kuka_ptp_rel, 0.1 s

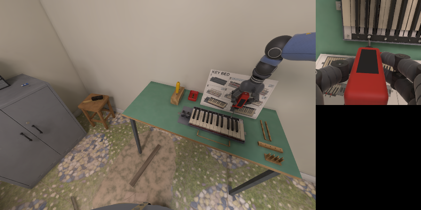R joints 120 49 -128 104 -68 5 64, 796 -415 189, 16 -6 -98, 23 97 -2, 36, tips 0 -30 176, 15 28 177, -15 28 177. Torso joints 688. Base. Camera 131 2 705, 71 15 -69, 19 -98 -1

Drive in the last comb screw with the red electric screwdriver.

GRIP(21.0)
